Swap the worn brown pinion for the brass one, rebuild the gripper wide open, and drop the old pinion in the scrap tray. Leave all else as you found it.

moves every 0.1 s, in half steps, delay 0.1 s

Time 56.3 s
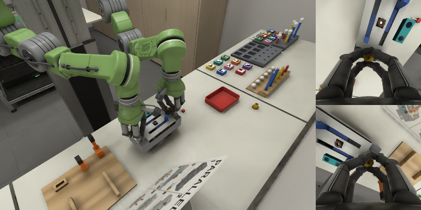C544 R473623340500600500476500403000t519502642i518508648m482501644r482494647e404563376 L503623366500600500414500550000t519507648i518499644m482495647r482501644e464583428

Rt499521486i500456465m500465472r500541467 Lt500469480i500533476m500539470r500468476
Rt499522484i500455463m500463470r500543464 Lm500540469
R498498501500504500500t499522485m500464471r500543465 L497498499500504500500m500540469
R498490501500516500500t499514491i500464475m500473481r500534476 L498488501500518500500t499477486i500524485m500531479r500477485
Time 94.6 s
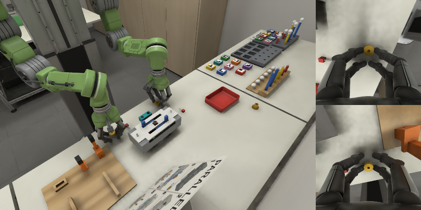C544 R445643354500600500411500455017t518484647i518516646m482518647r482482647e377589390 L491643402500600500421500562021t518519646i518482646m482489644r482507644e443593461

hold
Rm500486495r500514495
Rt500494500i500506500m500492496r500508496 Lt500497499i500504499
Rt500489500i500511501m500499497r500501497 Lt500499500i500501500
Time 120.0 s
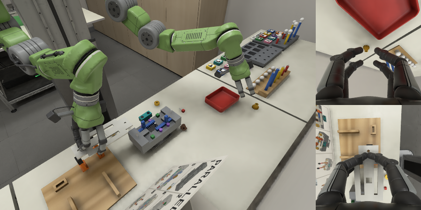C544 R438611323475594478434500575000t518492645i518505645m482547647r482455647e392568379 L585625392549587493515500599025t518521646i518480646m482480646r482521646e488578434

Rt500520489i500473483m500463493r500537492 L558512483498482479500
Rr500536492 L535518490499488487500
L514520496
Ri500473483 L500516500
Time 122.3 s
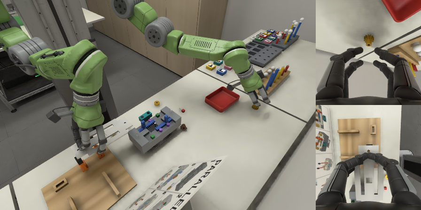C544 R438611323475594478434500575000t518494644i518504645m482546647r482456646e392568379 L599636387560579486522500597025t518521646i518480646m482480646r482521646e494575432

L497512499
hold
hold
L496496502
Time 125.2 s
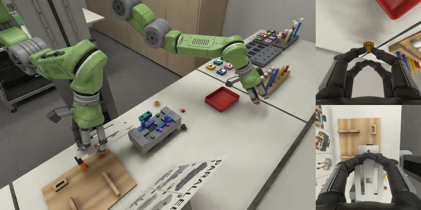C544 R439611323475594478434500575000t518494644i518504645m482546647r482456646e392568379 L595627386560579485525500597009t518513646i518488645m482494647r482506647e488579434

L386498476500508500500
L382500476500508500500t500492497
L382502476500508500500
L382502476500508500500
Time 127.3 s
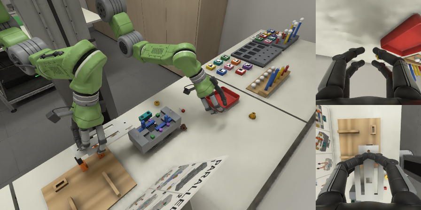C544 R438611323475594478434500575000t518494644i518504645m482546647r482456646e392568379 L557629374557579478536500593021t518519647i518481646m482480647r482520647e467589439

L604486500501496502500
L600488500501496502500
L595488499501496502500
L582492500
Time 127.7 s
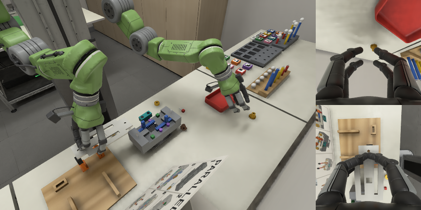C544 R438611323475594478434500575000t518494644i518504645m482546647r482456646e392568379 L578628374556580480533500594024t518520646i518479647m482479647r482521647e483581431

L563500500500498500500
L541510500500498500500
L520514500
L504512500
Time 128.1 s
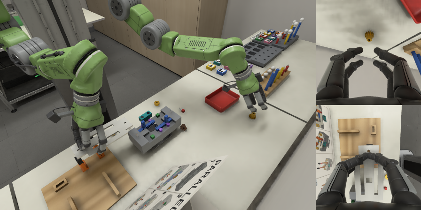C544 R439611323475594478434500575000t518494644i518504645m482546647r482456646e392568379 L591629373556581481532500595024t518520646i518479647m482479647r482521647e492574428

L496506502
hold
hold
hold
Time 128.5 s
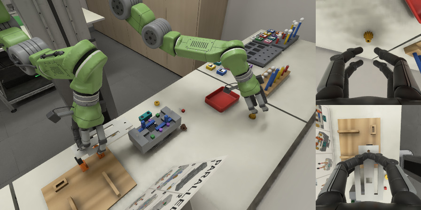C544 R438611323475594478434500575000t518494644i518504645m482546647r482456646e392568379 L591630373556581481532500595024t518520646i518479647m482479647r482521647e491575428

L499508498500494500500
L499516498500490500500
L499526498500488500500
L498530501500490500500
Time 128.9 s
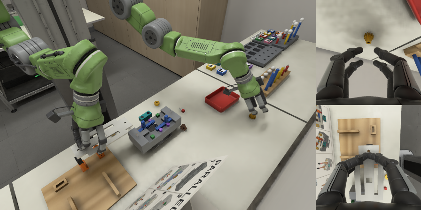C544 R438611323475594478434500575000t518494644i518504645m482546647r482456646e392568379 L591632373557581484527500596024t518520646i518479647m482479647r482521647e492574426

L499530503
L498522501
L496512502
L496502502
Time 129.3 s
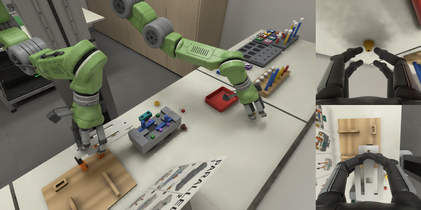C544 R439611323475594478434500575000t518494644i518504645m482546647r482456646e392568379 L591638373557581486524500597024t518520646i518479647m482479647r482521647e493573425

hold
hold
Lt500495500i500505500m500506500r500494500
hold
Lt500495500i500505500m500506500r500494500
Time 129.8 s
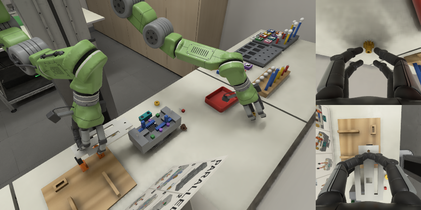C544 R438611323475594478434500575000t518494644i518504645m482546647r482456646e392568379 L591639373557581486524500597020t518517646i518482647m482482647r482518647e493573426

Lt500495500i500505500m500506500r500494500
Lt500495500i500505500m500506500r500494500
Lt500501500i500502500m500506500r500494500
Lt500501500i500500499m500506500r500494500
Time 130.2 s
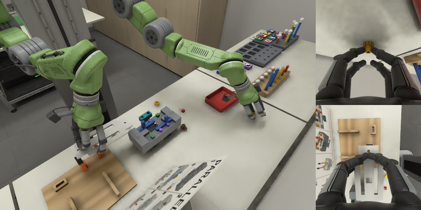C544 R438611323475594478434500575000t518494644i518504645m482546647r482456646e392568379 L591639373557581486524500597012t518513647i518485647m482489647r482511647e493573426

Lt500498499i500502499m500504499r500496499
Lt500494498i500507497m500505497r500495497
Lt500491497i500512496m500509495r500491495
Lt500490496i500515494m500512494r500488494
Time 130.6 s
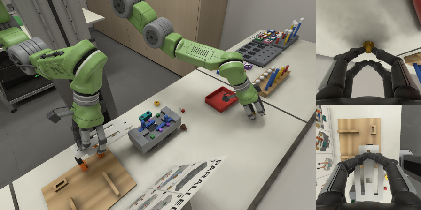C544 R438611323475594478434500575000t518494644i518504645m482546647r482456646e392568379 L591639373557581486524500597011t518513647i518486646m482494646r482506646e493573426

hold
L498494501
L498488501m500510495
L498484501
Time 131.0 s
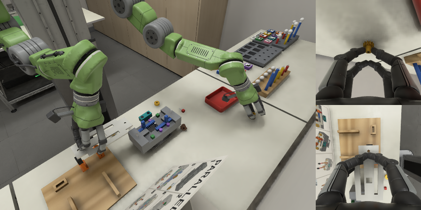C544 R438611323475594478434500575000t518494644i518504645m482546647r482456646e392568379 L591638373557581486524500597009t518512646i518487646m482494646r482506646e493573426

L498484501
L498488501
hold
hold
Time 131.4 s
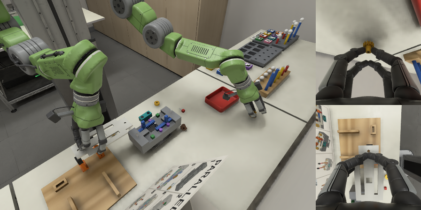C544 R438611323475594478434500575000t518494644i518504645m482546647r482456646e392568379 L591636373557581486524500597009t518512646i518487646m482494645r482506646e493573426

hold
L478494494
L456492483500504500500
L430492473500506500500
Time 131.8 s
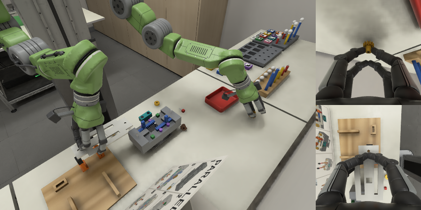C544 R439611323475594478434500575000t518494644i518504645m482546647r482456646e392568379 L588636372557581485525500597009t518512646i518487646m482494645r482506646e490576426

L414490466500508500500
L404492468500508500500
L402492473500508500500
L401496487500510500500
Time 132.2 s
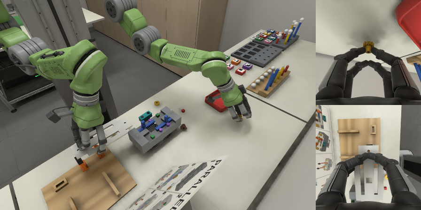C544 R438611323475594478434500575000t518494644i518504645m482546647r482456646e392568379 L569634365556581482530500595009t518512646i518487646m482494645r482506646e477583429

L400498500500510500500
L403500517500510500500
L409502525500510500500
L426510526500508500500
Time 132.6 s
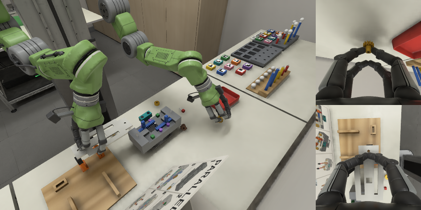C544 R438611323475594478434500575000t518494644i518504645m482546647r482456646e392568379 L550634368555581478537500593009t518512646i518487646m482494645r482506646e464590438

L446516520500506500500
L470518510
L488518503
L498512501
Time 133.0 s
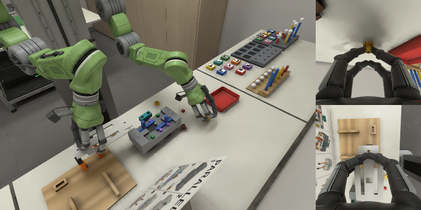C544 R438611323475594478434500575000t518494644i518504645m482546647r482456646e392568379 L543638370554581477539500592009t518512646i518487646m482494645r482506646e458592443

hold
L499498503
hold
hold
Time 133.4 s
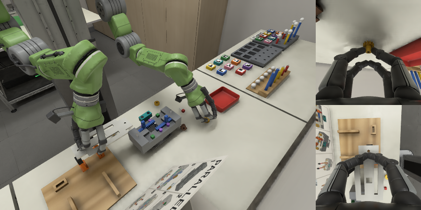C544 R438611323475594478434500575000t518494644i518504645m482546647r482456646e392568379 L543639370554581477539500592009t518512646i518487646m482494645r482506646e458593443

hold
hold
L500500500
hold
L501498502
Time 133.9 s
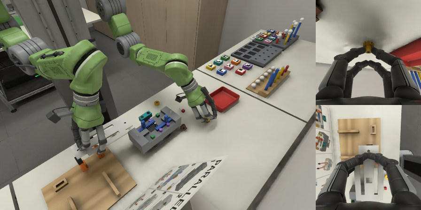C544 R438611323475594478434500575000t518494644i518504645m482546647r482456646e392568379 L543639370554581477539500592009t518512646i518487646m482494645r482506646e458593443

hold
hold
Lt500495499i500507498m500505498r500495498
Lt500499500i500501500m500501500r500499500
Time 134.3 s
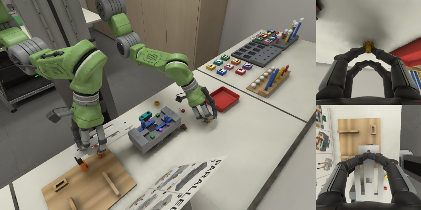C544 R438611323475594478434500575000t518494644i518504645m482546647r482456646e392568379 L543639370554581477539500592009t518512646i518487646m482494645r482506646e459593443

Lt500501500i500499500m500499500r500501500
Lt500502500i500499500m500499500r500502500
Lt500502499i500498499m500498499r500502499
Lt500503499i500497499m500497499r500503499
Lt500506500i500493500m500489501r500511501
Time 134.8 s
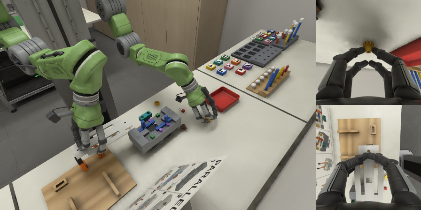C544 R438611323475594478434500575000t518494644i518504645m482546647r482456646e392568379 L543639370554581477539500592016t518516646i518484646m482492645r482509645e459593443

Lt500505500i500495500m500489501r500511501
Li500498500m500491501
Lr500504500
hold
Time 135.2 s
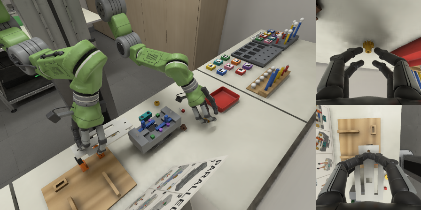C544 R438611323475594478434500575000t518494644i518504645m482546647r482456646e392568379 L543639370554581477539500592025t518521646i518480646m482480646r482520646e459593443

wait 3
L498498501
hold
L498496501502504506500
L500494500505510513500
L504494498510516520500
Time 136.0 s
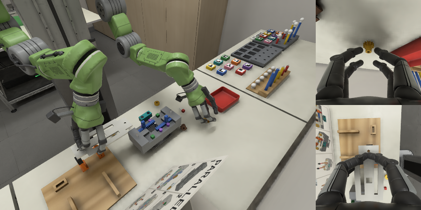C544 R438611323475594478434500575000t518494644i518504645m482546647r482456646e392568379 L543638370550583476542500591025t518521646i518480646m482480646r482520646e460592442

L505496496513520525500
L505494496515522526500
L502496495515522526500
L502498495517522525500
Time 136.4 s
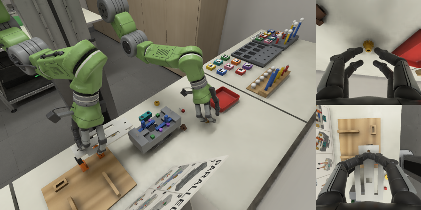C544 R438611323475594478434500575000t518494644i518504645m482546647r482456646e392568379 L543638369531593479555500583025t518521646i518480646m482480646r482520646e469587436

L502500495516524524500
L501500497518524523500
L500502496517522521500
L500502496519522520500
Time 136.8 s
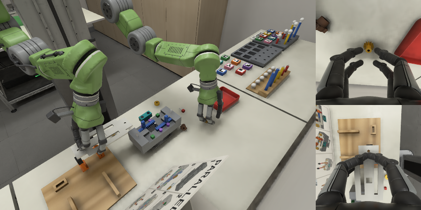C544 R438611323475594478434500575000t518494644i518504645m482546647r482456646e392568379 L544639368513598488568500573025t518521646i518480646m482480646r482520646e478580428

L500506496519522520500
L498506496518518516500
L499506498513512510500
L496504500507508506500
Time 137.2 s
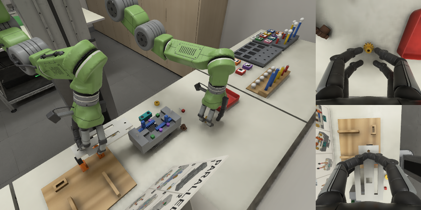C544 R439611323475594478434500575000t518494644i518504645m482546647r482456646e392568379 L544641368501600499577500564025t518521646i518480646m482480646r482520646e486572421

hold
hold
L499498503
hold
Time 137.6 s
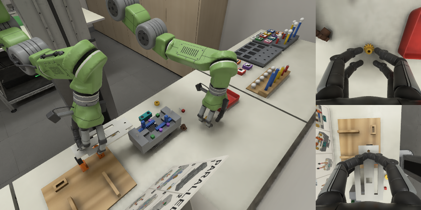C544 R438611323475594478434500575000t518494644i518504645m482546647r482456646e392568379 L543641368500600500578500563025t518521646i518480646m482480646r482520646e487572420

Lt500496500i500504500m500505500r500496500
hold
Lt500496500i500504500m500505500r500496500
Lt500496500i500504500m500505500r500496500
Lt500496500i500504500m500505500r500496500
